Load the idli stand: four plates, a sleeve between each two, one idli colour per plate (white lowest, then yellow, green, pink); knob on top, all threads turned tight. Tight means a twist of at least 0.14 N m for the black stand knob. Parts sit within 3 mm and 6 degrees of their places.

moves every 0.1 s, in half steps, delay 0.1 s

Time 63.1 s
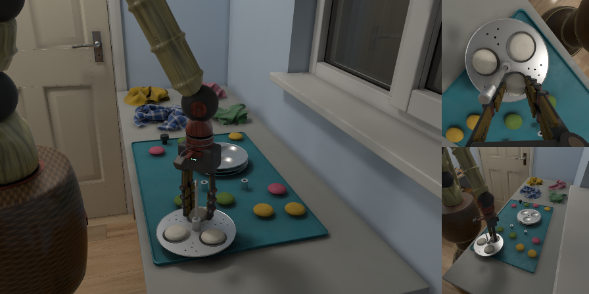C525 R487637454500600500409500542045e430480455

R496500501
hold
hold
hold
hold
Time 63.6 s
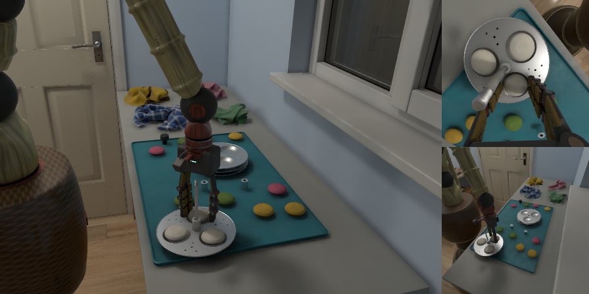C525 R487638454500600500409500542062e431480455

hold
hold
R498484500
R497470505
R494454521499498496500
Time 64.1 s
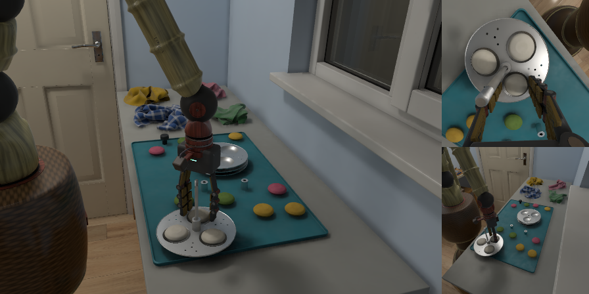C525 R487636454500600500409500542062e430480455

R490446545496494491460
R485454576493488485460e455466543
R480472599492486481460
R480484611492484477500
R478490612494484477500
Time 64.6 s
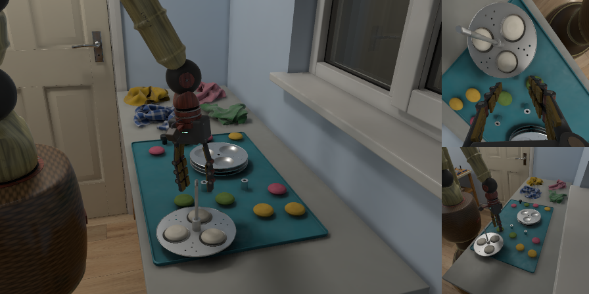C525 R484626471513599495407514534059e418472463

R475488610496484476462
R475488610496484476500
R478488612496484476500
R477490610498484476500
R479490610498484476500
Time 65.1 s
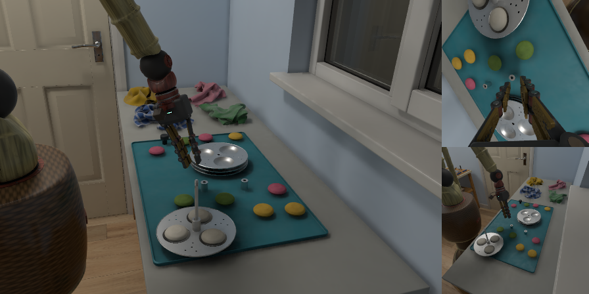C525 R479624501536593492409537519019e403474475

R479490608498484476500
R479490610500484476500
R481494605500484478500e478534533
R482504593500484480500
R485516576501488484500
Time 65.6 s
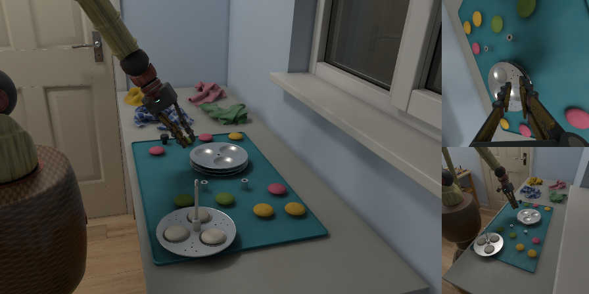C525 R473623530556583496417556505018e392483483

R492520544502492489500
R497522515
R500514498
R499502496502500500500
hold
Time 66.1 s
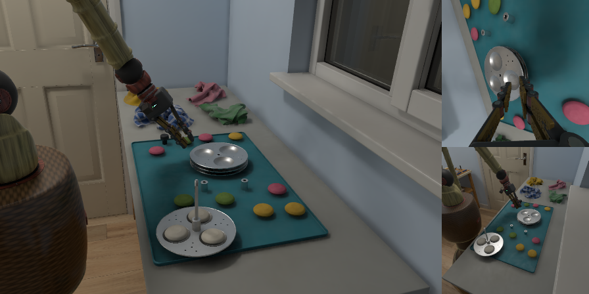C525 R472628539561579499421561501018e392490488

hold
hold
hold
R501498496
R503498493
R501496494
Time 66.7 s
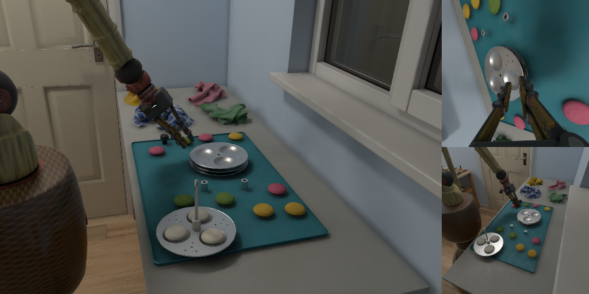C525 R472628538561579499421561502018e392490488

hold
hold
hold
R500520498
R502540498
R500548498
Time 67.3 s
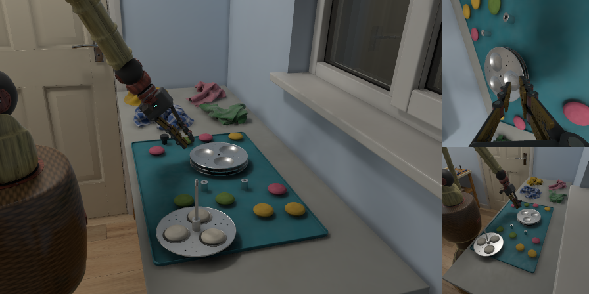C525 R472629538561579499421561502018e392491489

R500538500
R497528496
R495518497
R485508497
R475502498
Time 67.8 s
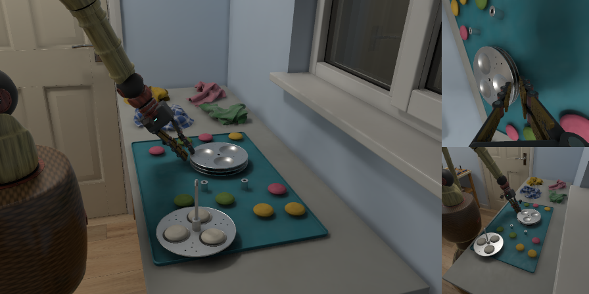C525 R472639538562579499421562502018e395498492

R467498498
R471498497500500498500
R487498498500500488500
R506498497500500476500
R513498496500500467500e493538518
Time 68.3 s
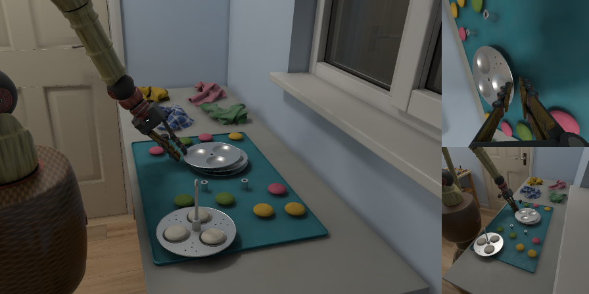C525 R466640538565576499424565501018e391499491

R514496497500500467500e501532530
R508498501500500480500
R504496499
hold
hold
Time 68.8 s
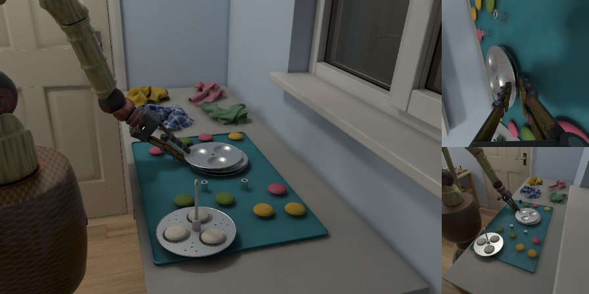C525 R469640539579562498438579501018e390506495

hold
hold
hold
R498496498
hold
hold
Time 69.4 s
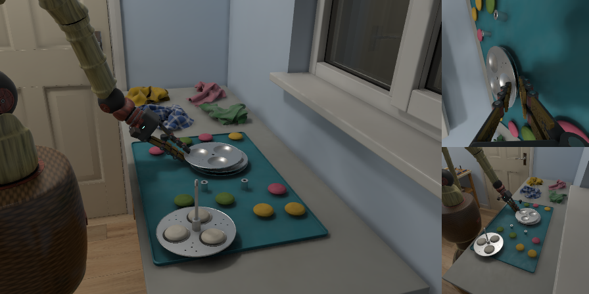C525 R469639538579562498438579501018e390506495

hold
R506496497499500486500e504516524
R512496498499500472500
R510500498499500464500e509548551
R508498499499500464500e511550559
R504496497499498464500e511552561
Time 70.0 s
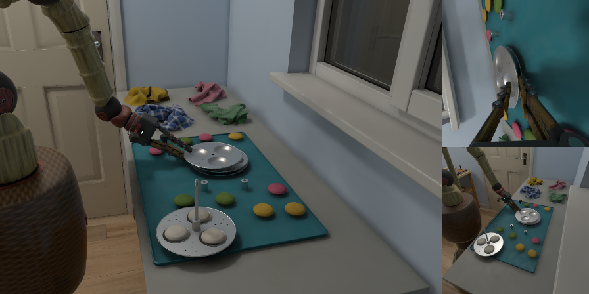C525 R471639538588548498452588501018e390511501

R501494496500498465482e508552557
R499488496500500469500
R500486498501500473500e505540538
R499484496500500480500e506530531
R499480496499500484500e506522523
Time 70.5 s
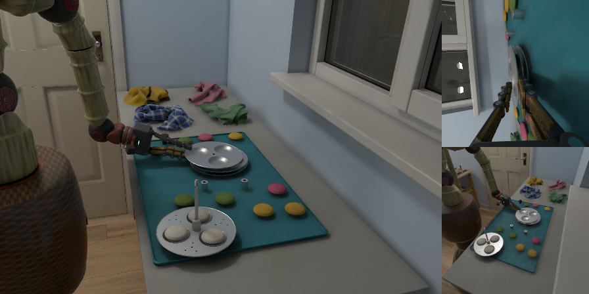C525 R471638539598521498479598501013e392523514

R500474498499500484500e503516516
R500466498501500482500
R497456496500500480500
R495446497501500482500
R498438488500506488500
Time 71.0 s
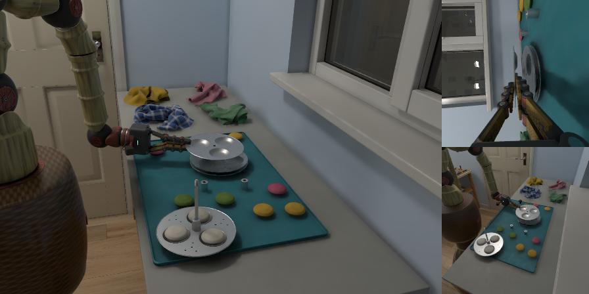C525 R471631538600506498494600500004e393526517

R504434475499514494500
R509444458500524498500
R512460445500532498500
R513474437500536498500
R513478437500538498500
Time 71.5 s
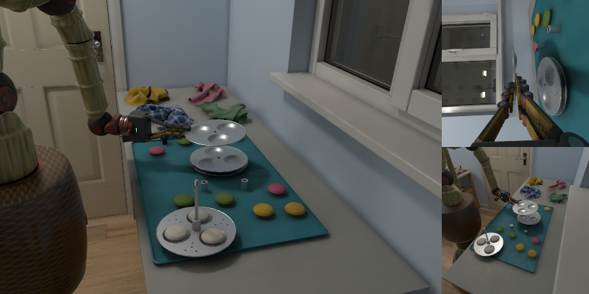C525 R472617531599501483499600500004e392517513

R510480435500538498500
R510478435502536498500
R510478435500536500500
R512478435500538500500
R512480435500538498500
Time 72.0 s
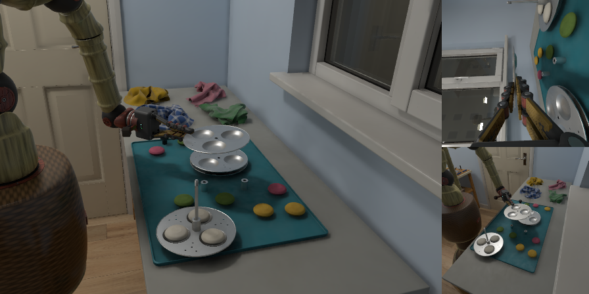C525 R476612514588500452499600500004e397515512

R511480437500536498500
R511478437500536498500
R511478437500536500500
R510480435500536500500
R511478437500536498500
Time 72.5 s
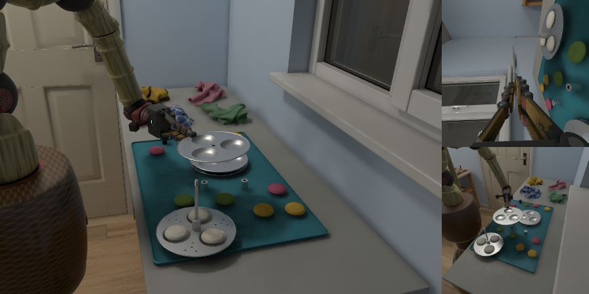C525 R479607498566500425499600500004e405514510

R509478437500538498500
R509480437500536500500
R509480437498536500500
R509478437498536498500
R509480439500534500500
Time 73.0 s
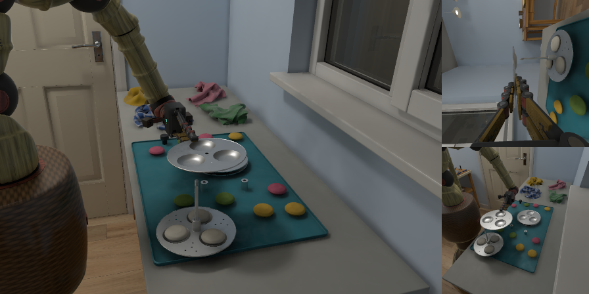C525 R482602482537500407500600500004e416514505

R510482441500532500500
R507490450500528498500
R505500460498522500500
R502510477498512500500
R500514490500506500500
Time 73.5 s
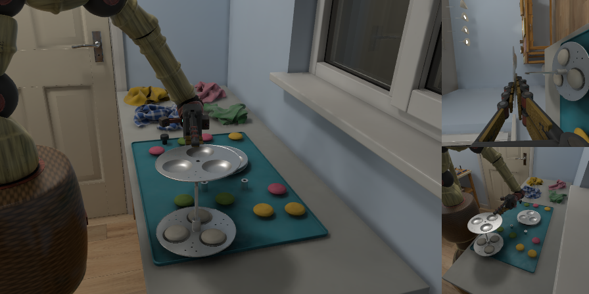C525 R484600468510500401500600500004e426516500

R499508496
R499500496
hold
hold
R499508494
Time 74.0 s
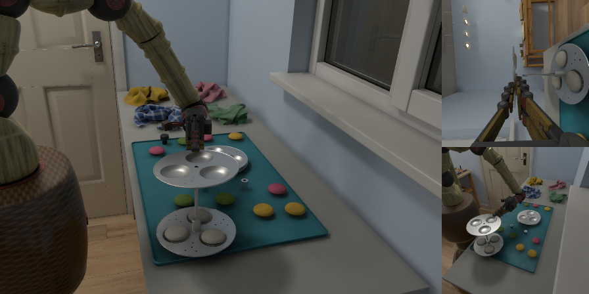C525 R484602467507501400500600501004e428518499

R498516490498500498500
R498518490
R499514496
R498510498
R498506498
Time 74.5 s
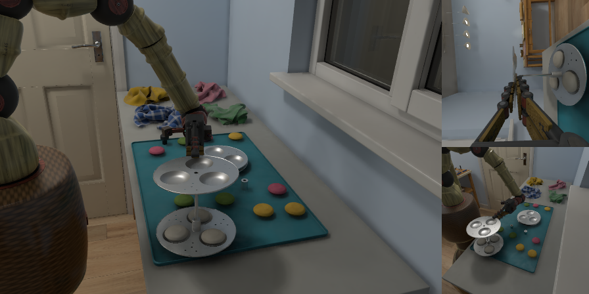C525 R484606466507500400500600500004e430521500

R499504494
R499502492
R499500494
R500498498
hold
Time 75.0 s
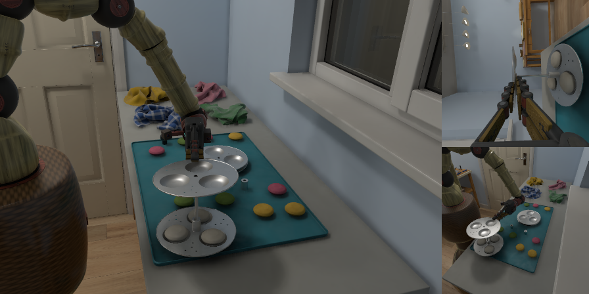C525 R484608465507500400500600500004e430522500

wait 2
R498502500
R498506500
R498510502
R498512502
R498512500
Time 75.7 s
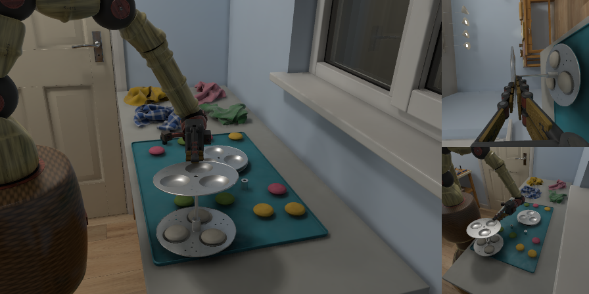C525 R484610466508499400500600499004e431524501

R498510500
R498506500
R498502500
hold
R498498500
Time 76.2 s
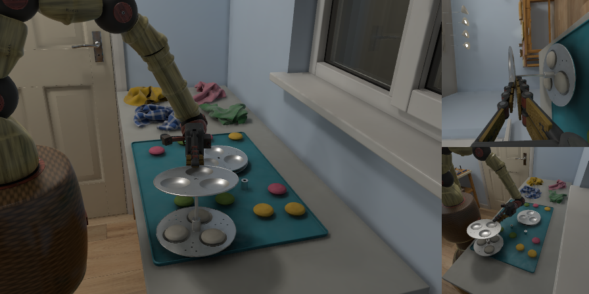C525 R484612465508499400500600499004e432525501

hold
hold
R498506500502500500510
R498518500
R498536500
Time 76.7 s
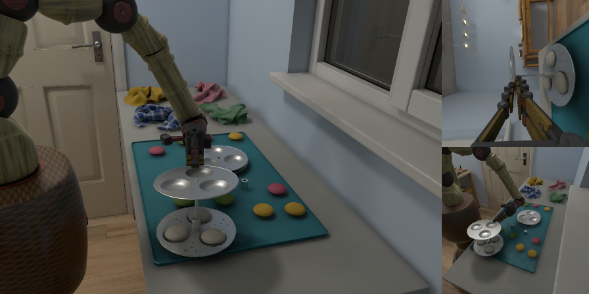C525 R484613465508500400500600500004e432525501

R500558498502502502500
R500568498509502502500
R497580496519502503500
R497584494529500505500
R503498495500500500493
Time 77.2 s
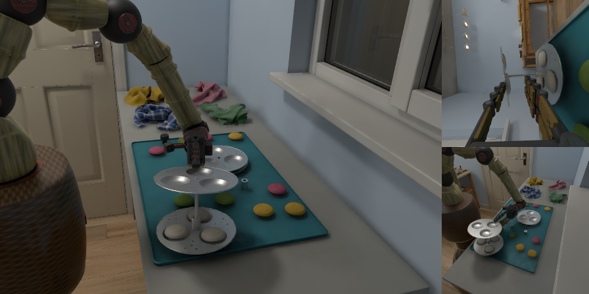C525 R484619468506499400502600499050e435533504

hold
R502490491
hold
hold
R495504495
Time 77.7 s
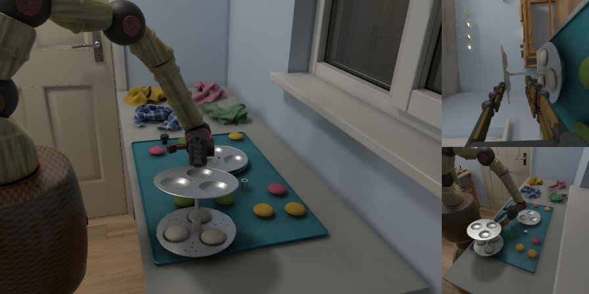C525 R486618468506496400502600496046e435533504

R497502496
R497500496
R497500496
R497498496
hold
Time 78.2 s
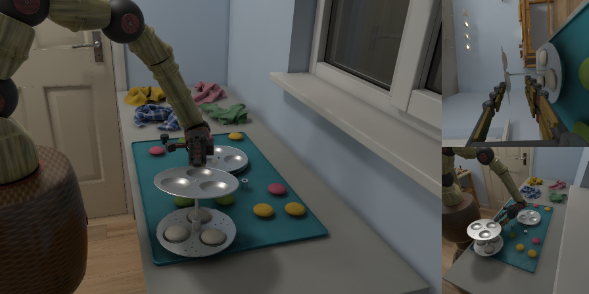C525 R485618468506498400502600498044e435532504

R497496496502500502500
R497492496505500503494
R499490496
R499488496504500501488
R500488498
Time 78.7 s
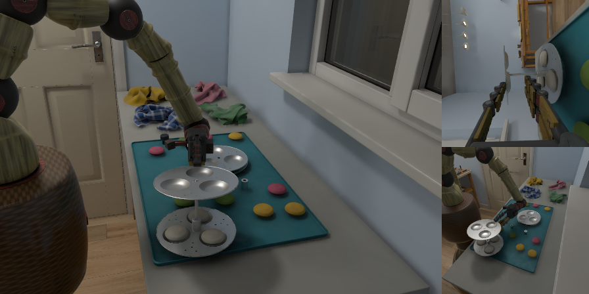C525 R485617468506500400500600500043e434530503

R500488498502500500481
R499490496
R499488492500500500486
R498488490
R500490490
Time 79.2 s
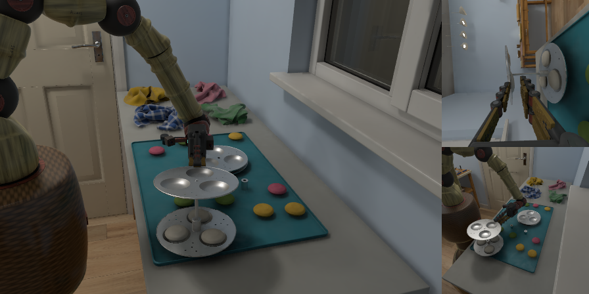C525 R485615467506501400500600501020e433527502

hold
R499496496
hold
hold
hold
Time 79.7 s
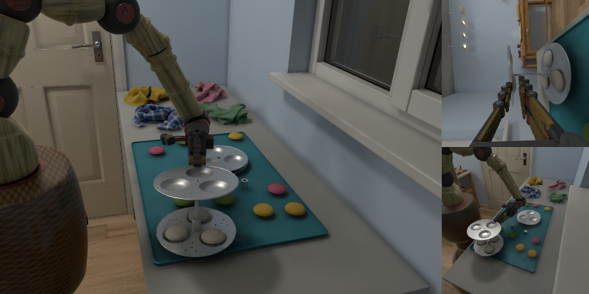C525 R485613466506501400500600501016e433526502

hold
R500494498500500500484
R500490498
R500488498
R499488496
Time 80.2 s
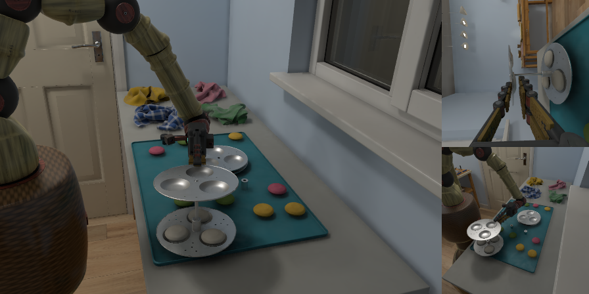C525 R485613466506501400500600501016e433525502

R499488496
R498488498
R498490498
R500490498
R500490498
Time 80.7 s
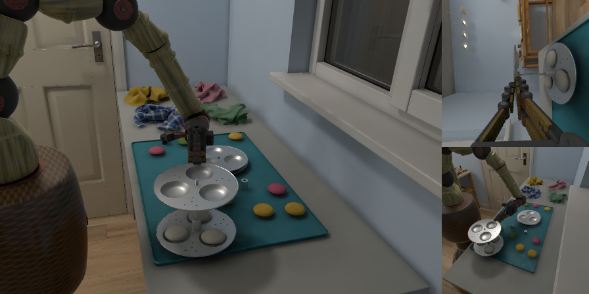C525 R485610466506501400500600501002e432524501

R500490498
hold
hold
hold
R500504498498500500510
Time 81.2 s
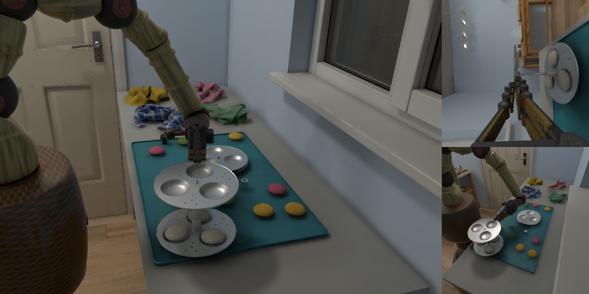C525 R485609466506501400500600501002e432523501

R500510498
R497522496500500500500
R497532496
R497538496
R500540498502500500500
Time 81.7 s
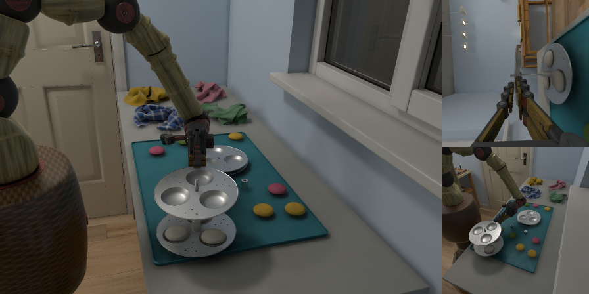C525 R485614466506501400500600501009e433526502

R500540498506500499500
R498538498510500500500
R498536498516500501500
R500534500518500501500
R500530500516500501500
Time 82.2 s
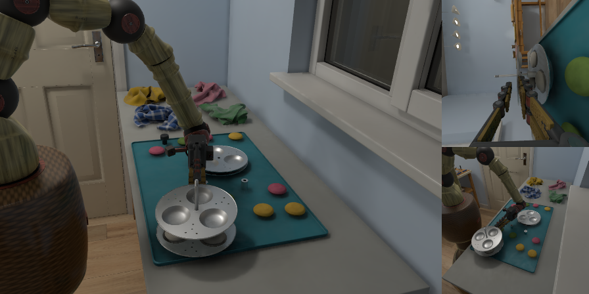C525 R485625466506507400499600507016e435532503

R500524498514500501500
R500514498510500500500
R497508496506500501500
hold
R500498498502500500500
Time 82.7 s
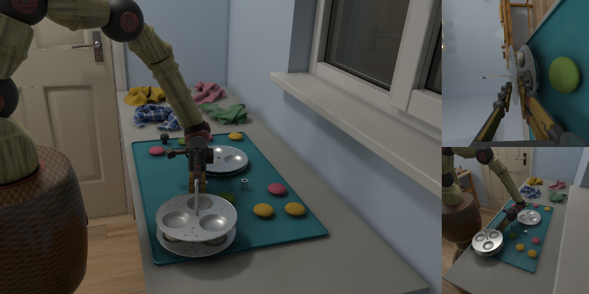C525 R485631467506518402499598518016e435531503

hold
hold
R498496509
R498490523
R498474543
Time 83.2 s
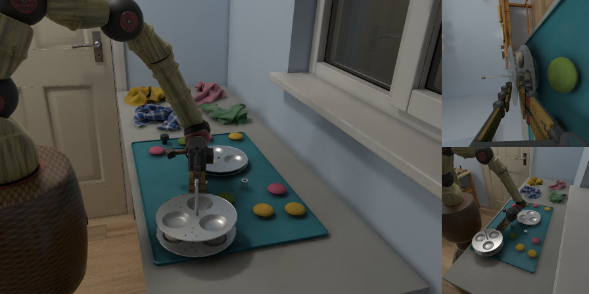C525 R485631467506518402499598518016e434531503

R496460556504500499500
R497460551516502501500
R499468539531504502520
R502482522537506501500
R504492513539506501500
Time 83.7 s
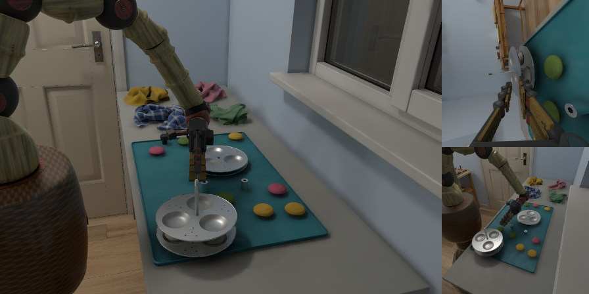C525 R485624480505529405498596529016e430522505

R504498511539506501500
R505498515539506501500
R503498516539506501500
R503498514541506501500
R503496514540506499500
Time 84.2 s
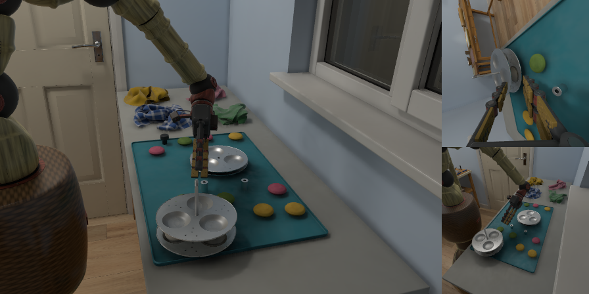C525 R486624484500560420500580560036e425508496

R503496514540506499500
R503496514538504499500
R504496513538504499500
R503498514540506499500
R503496514540506497500
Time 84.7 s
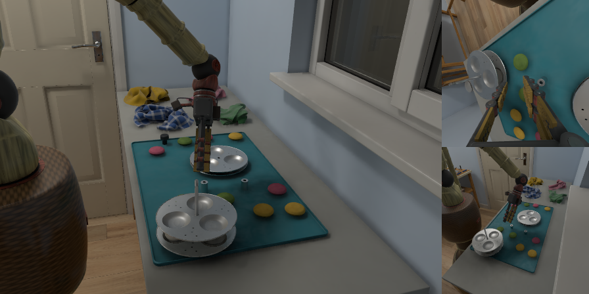C525 R487624489498585447504553584036e419498485

R503496514538506497500
R504496513538506497500
R505498515540504497500
R503500514540504497500
R500508512534504498500
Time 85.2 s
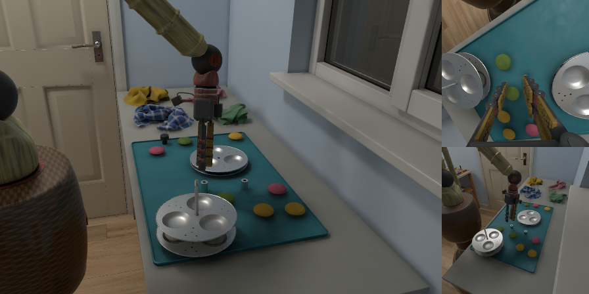C525 R488624493498598480509520598036e413491475

R500518510528504497500
R501526506518504497500
R500524502508502499500
R498514500
hold
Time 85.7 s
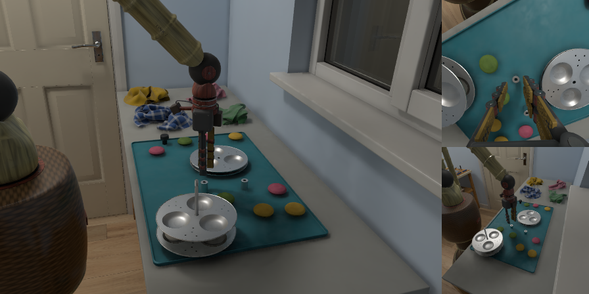C525 R489629496500600501513499599036e413492471

hold
hold
R498498498
hold
hold
R498498498
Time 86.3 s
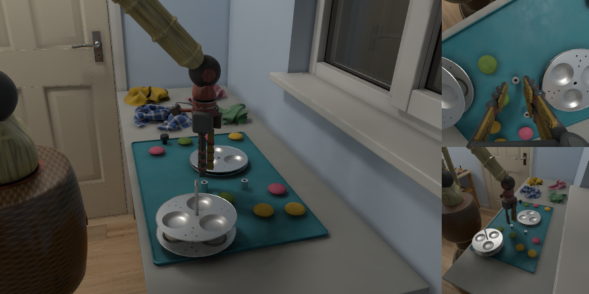C525 R488630496500600501513499599036e413492471

hold
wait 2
R498516500
R498532502
R498542502
R500536500
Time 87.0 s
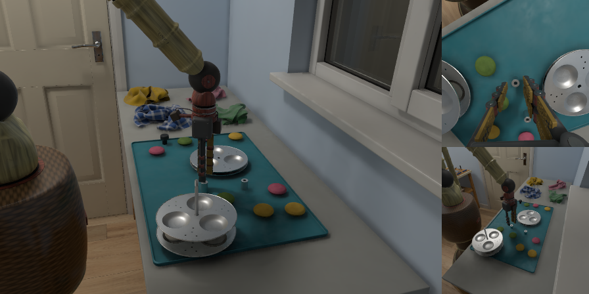C525 R488635496500600501513499599036e415494472

R498528498
R500516498500500500478
R498508498
R498504498
R498500498
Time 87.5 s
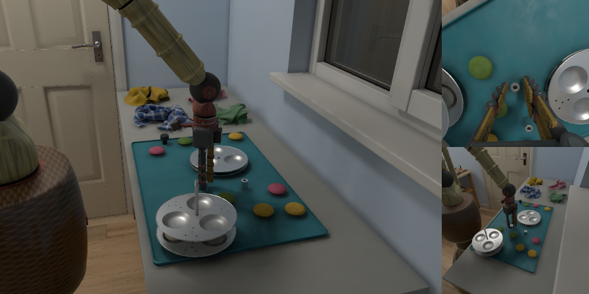C525 R488641496500600501513499599035e419497473

hold
hold
hold
R500498498500500500492
hold
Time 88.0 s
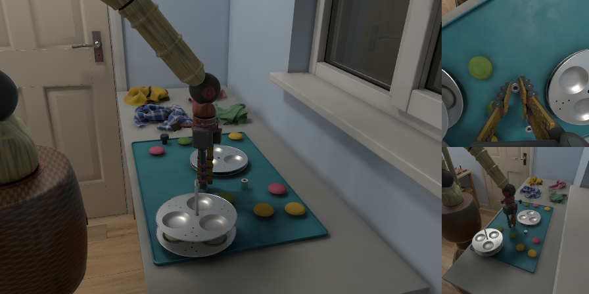C525 R488641496500600501513499599019e419497473

Re492514499
hold
hold
R498486500
R498472498
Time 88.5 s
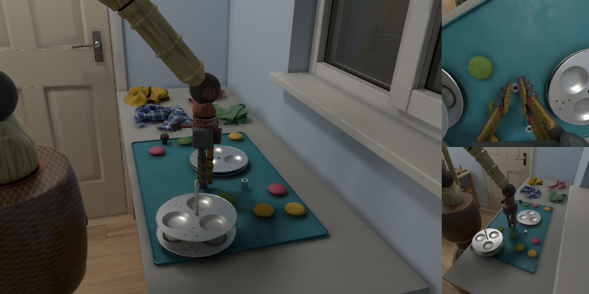C525 R488641496500600501513499599019e418498473

R499448492500502498500e478482490
R498430480500504500500e470474483
R498420458500510500500e467470474
R500422435500516500500
R499432419500522502500
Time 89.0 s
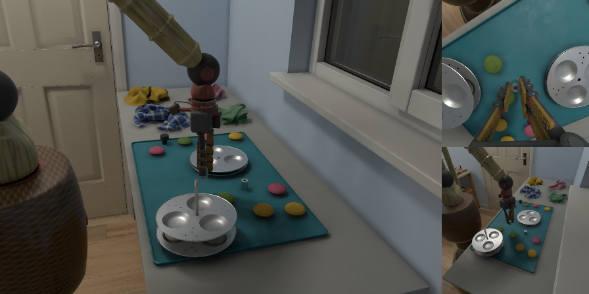C525 R488626490501600501518499598019e410492469

R500438413500524502500
R500442411498524500500
R498440411498522500500
R498440411498524500500
R498440409498524500500
